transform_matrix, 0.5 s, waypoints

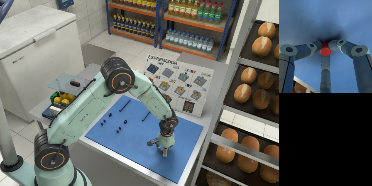R 351 -307 25, 0 0 -100, 90 44 0, 15, tips 0 -15 145, 13 7 145, -14 8 145. Base. Camera -308 -531 1022, 65 37 -66, 50 -87 1
matrix: -0.437 0.899 0.002 0.351 0.899 0.437 0.001 -0.307 0.000 0.003 -1.000 0.025; gripper: 0.015; thumb: 0.000 -0.015 0.145; index: 0.013 0.007 0.145; middle: -0.014 0.008 0.145
base: 0.000 0.000 0.000

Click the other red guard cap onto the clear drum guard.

matrix: -0.437 0.899 0.002 0.351 0.899 0.437 0.001 -0.306 0.000 0.003 -1.000 0.032; gripper: 0.000; thumb: 0.000 0.005 0.133; index: -0.014 -0.007 0.126; middle: 0.013 -0.007 0.125
